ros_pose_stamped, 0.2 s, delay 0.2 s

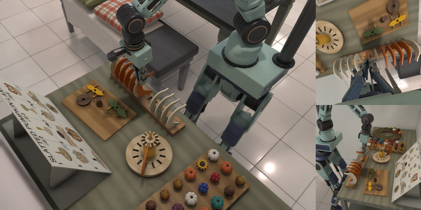R 419 -161 179, -14 1 -99, -5 -100 0, 4. Base. Camera 888 368 939, -45 -42 -79, -73 68 6
pose: {position: {x: 0.4193, y: -0.1614, z: 0.1790}, orientation: {x: -0.997, y: 0.025, z: 0.072, w: 0.003}}
gripper: {position: 0.0040}
base: {forward: 0.0000, left: 0.0000, turn_left: 0.000}

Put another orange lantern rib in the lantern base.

pose: {position: {x: 0.4754, y: -0.1186, z: 0.2454}, orientation: {x: -0.995, y: 0.079, z: 0.054, w: 0.007}}
gripper: {position: 0.0000}
